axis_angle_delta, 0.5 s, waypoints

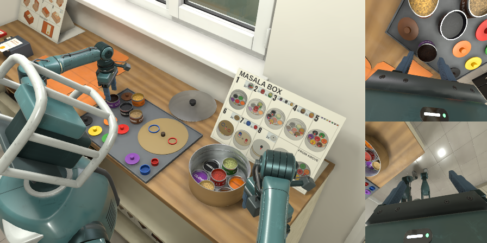R 442 -237 290, 0 0 -100, 0 -100 0, 110. L 326 657 77, 0 0 -100, -61 -79 0, 62. Base. Camera 86 -553 1035, 31 65 -69, 90 -43 0

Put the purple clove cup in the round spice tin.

right position: -0.1 0.0 0.0; rotation: -0.92 -0.20 -0.34 0.1
left position: 0.0 -0.2 -3.9; rotation: 0.11 0.41 0.90 0.5; gripper: 6.6
base: 0.0 0.0 0.0
